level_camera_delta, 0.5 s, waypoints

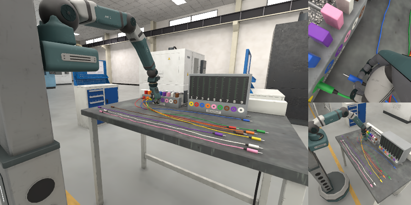R -6 220 1103, -33 76 55, 57 63 -53, 1, tips 18 34 106, 19 56 108, 7 45 62. Base. Camera 260, 0 20 98, 100 0 0

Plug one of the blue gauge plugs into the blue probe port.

R515500520501500500499t500505498i501495497m500500500 B500500500
